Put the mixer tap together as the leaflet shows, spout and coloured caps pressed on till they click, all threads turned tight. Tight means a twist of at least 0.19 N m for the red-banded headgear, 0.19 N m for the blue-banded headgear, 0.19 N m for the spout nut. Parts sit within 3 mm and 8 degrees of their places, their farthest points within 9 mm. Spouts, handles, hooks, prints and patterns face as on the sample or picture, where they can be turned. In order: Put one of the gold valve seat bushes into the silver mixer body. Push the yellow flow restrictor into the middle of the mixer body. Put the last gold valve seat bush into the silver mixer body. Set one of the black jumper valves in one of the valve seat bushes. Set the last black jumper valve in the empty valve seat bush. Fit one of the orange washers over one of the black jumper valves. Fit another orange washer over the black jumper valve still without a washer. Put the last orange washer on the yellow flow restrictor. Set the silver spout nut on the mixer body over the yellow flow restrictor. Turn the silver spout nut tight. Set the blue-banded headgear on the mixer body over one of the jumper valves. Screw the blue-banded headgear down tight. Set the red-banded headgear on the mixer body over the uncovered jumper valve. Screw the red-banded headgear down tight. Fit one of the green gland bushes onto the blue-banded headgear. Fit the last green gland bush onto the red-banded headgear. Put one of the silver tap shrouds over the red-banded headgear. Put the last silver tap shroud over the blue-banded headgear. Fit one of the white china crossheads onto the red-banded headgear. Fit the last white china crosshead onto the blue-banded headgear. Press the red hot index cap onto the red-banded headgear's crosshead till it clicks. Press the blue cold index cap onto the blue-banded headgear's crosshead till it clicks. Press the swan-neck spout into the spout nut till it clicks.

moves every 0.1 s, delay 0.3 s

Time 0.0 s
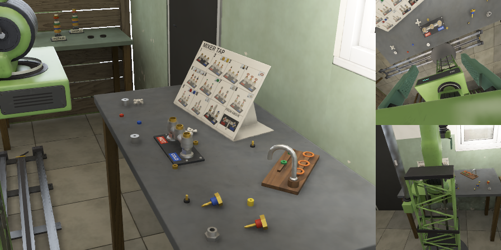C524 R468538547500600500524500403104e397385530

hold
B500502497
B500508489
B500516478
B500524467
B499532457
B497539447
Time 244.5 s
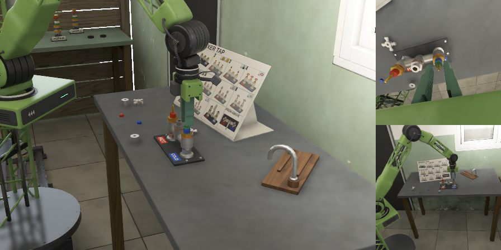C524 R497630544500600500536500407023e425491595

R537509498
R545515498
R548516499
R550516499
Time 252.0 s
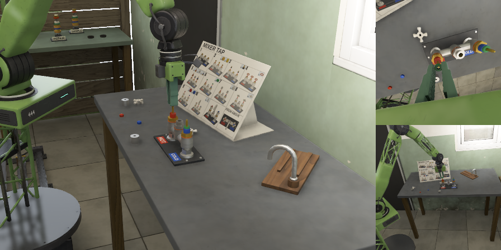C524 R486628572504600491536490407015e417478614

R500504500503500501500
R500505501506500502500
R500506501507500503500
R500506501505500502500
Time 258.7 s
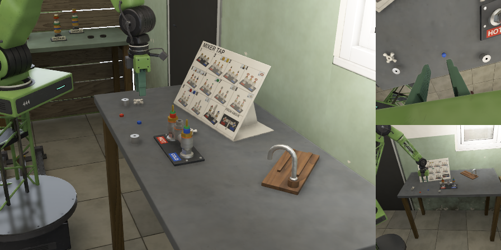C524 R456633614501600499532499405037e399474645

R479515543500498500500
R482513537
R485510531501499501500
R489508522
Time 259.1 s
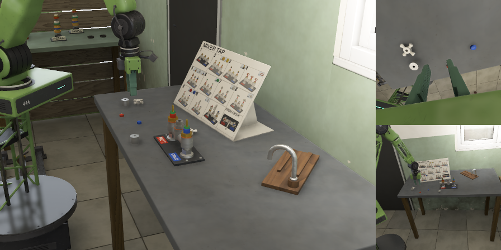C524 R446640633501600499534499406037e401472653

R492505514
R495503509
R498502505500499500500
hold
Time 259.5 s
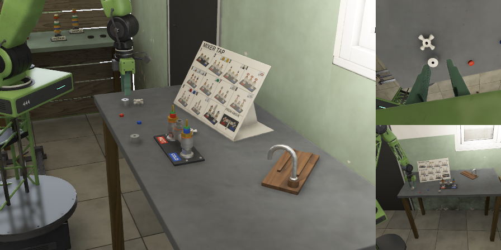C524 R440645647500600500535500406037e403472660

hold
hold
hold
hold
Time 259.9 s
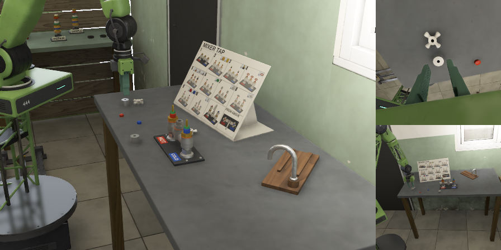C524 R438646649500600500536500407037e404472661

R500505500
R500510500
R500515500
R499516500
R500515500
R500511500
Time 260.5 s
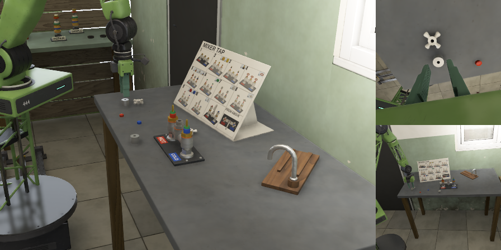C524 R438648649500600500536500407037e406474660

R500507500
R500504500
hold
hold
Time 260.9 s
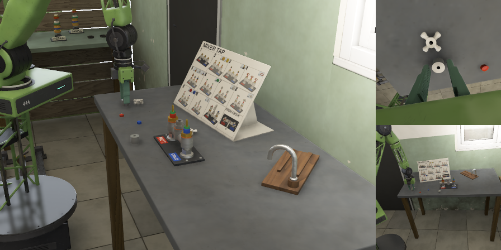C524 R438654649500600500536500407037e412478658

R500500500500500500482
hold
hold
hold
